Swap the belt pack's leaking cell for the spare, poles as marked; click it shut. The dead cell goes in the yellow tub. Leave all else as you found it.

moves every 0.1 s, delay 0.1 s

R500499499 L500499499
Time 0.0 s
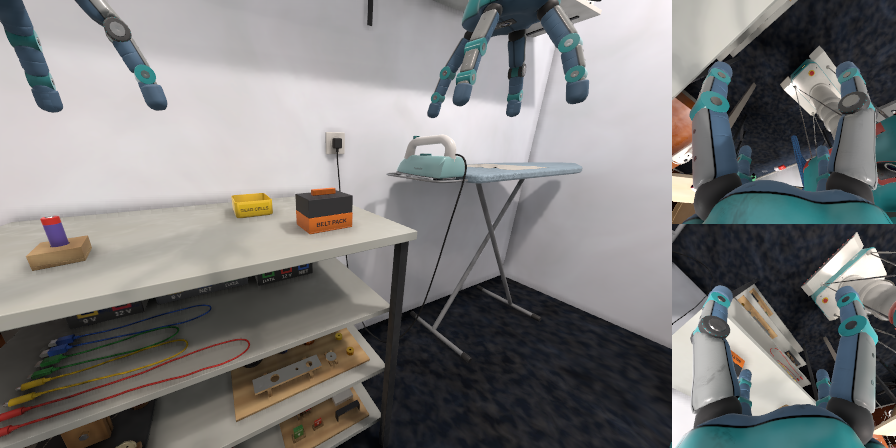C517 R547486328501600500421501438126t500427623i572500623m500572623r428500623e616452315 L450487294499600500578501562126t500573623i573500623m500427623r427500623e405445237 E462518

B502500497
B508500488
B515500474
R501499501 L501499501 B522499461
B528498451
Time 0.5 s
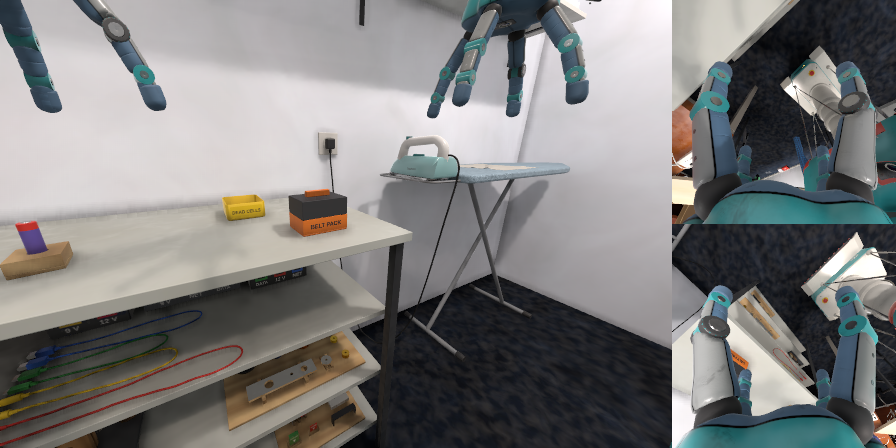C517 R547486328501600500421501438126t500427623i572500623m500572623r428500623e615451316 L450487293499600500578500563126t500573623i573500623m500427623r427500623e406446235 E462518

R501499501 B534496444
L500499501 B540495440
B543493439
B545492439
R501499499 L501499500 B547490441
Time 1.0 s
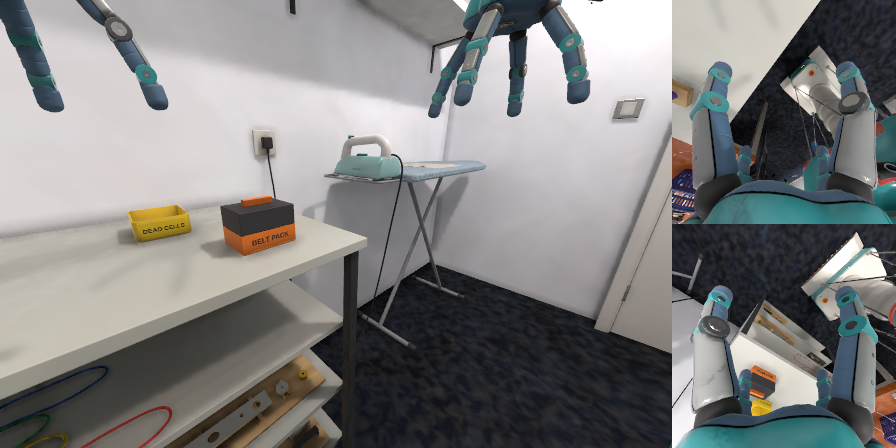C517 R548486328501600500421501438126t500427623i572500623m500572623r428500623e614453317 L450487294499600500578501563126t500573623i573500623m500427623r427500623e407445232 E462518

B547488445
B545487448
B543485452
R500499500 B539484459
B534482467
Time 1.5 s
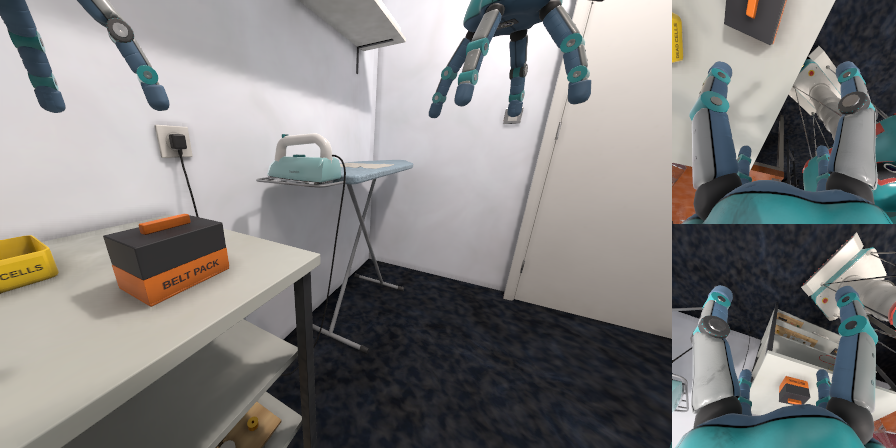C517 R548486328501600500421501438126t500427623i572500623m500572623r428500623e615453317 L450487294499600500578501563126t500573623i573500623m500427623r427500623e407445233 E462518

B528481478
B520479489
R500498499 B512478500
R501498498 L501498497
hold
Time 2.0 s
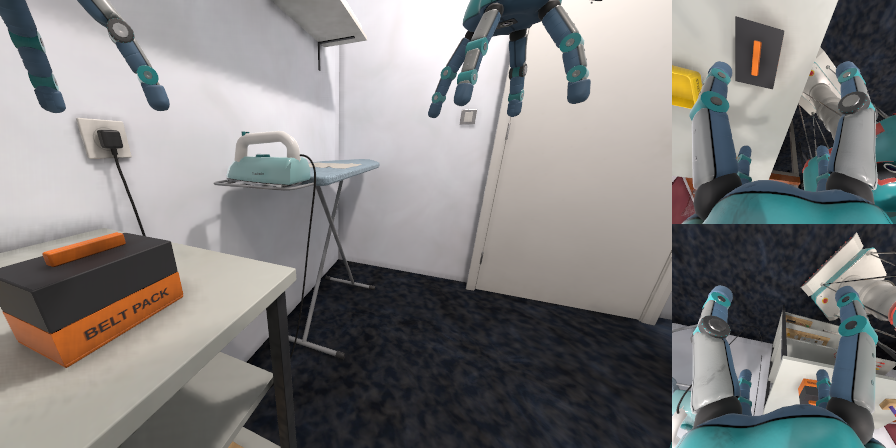C518 R547486328501600500421501438126t500427623i572500623m500572623r428500623e616452315 L450487294499600500578501562126t500573623i573500623m500427623r427500623e406445237 E462518

hold
hold
L502498499
hold
hold
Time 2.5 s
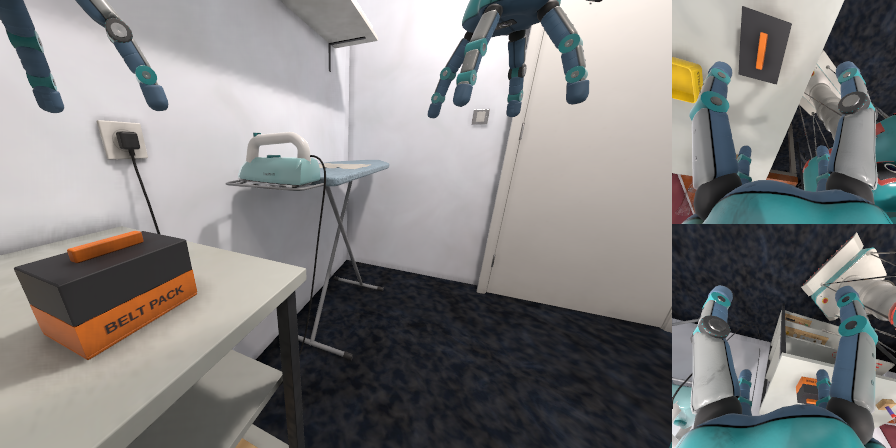C517 R547486328501600500421501438126t500427623i572500623m500572623r428500623e616452316 L450487294499600500578501562126t500573623i573500623m500427623r427500623e405445237 E462518

hold
hold
hold
Rt500495497i506500497m500506497r494500497 B500500500
Rt500483490i517500490m500512494r488500494
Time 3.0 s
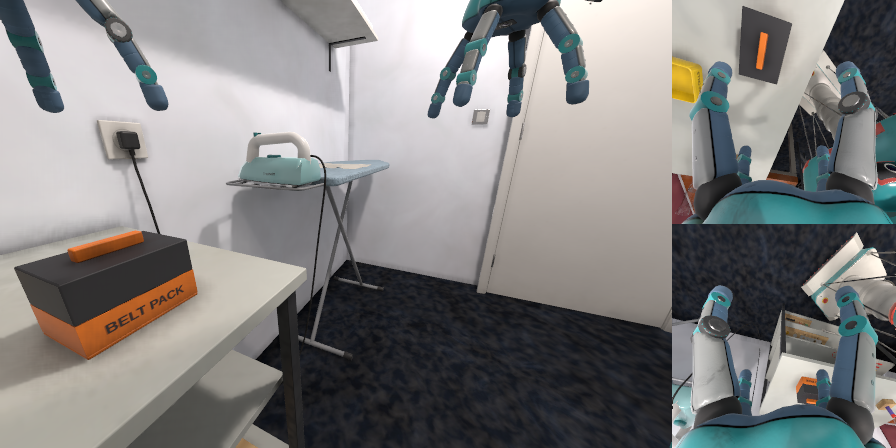C517 R547486328501600500421501438126t500427623i572500623m500572623r428500623e616452315 L450487294499600500578501563126t500573623i573500623m500427623r427500623e406445237 E462518

Rt500475482i519500488
R503498498t500480485i518500488m500507496r493500496 L502498499
R504498497i514500489
Ri509500493 L501499500
hold
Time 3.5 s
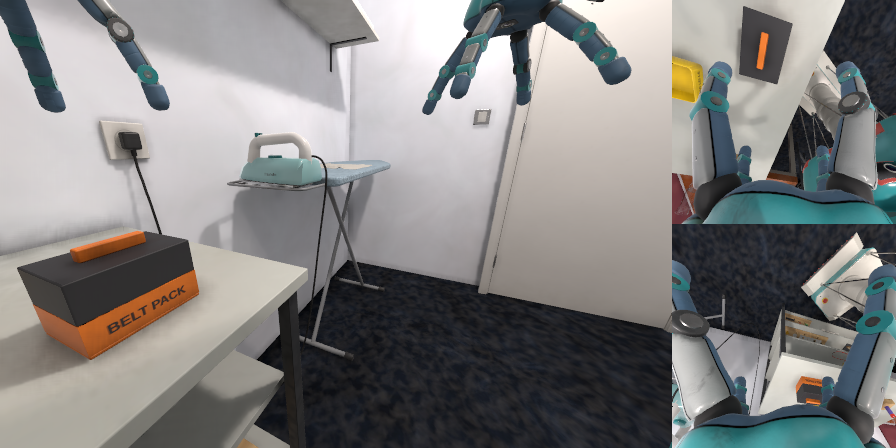C517 R548486328501600500421500438126t500402606i595500609m500583618r417500618e616453316 L450487294499600500578501563126t500573623i573500623m500427623r427500623e406445237 E462518

hold
R500498499 L501498498
L499499499
R499499500
hold
